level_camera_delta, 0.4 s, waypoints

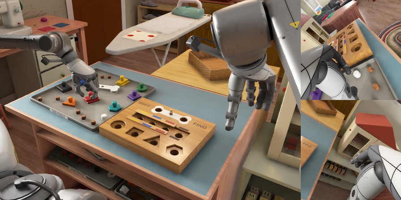R 203 319 501, 0 100 0, 71 0 70, 104, tips 9 -10 133, 25 112 135, 7 113 135, -11 113 131. L -239 521 917, 6 100 -2, -90 6 44, 18, tips 16 -26 122, 18 -74 124, 7 -47 80, -11 -44 71. Camera 611, 0 50 87, 100 -1 0

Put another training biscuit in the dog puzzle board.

R500500500500500500500 L452545513500497501499t500500500i500500500m500500500r500500500
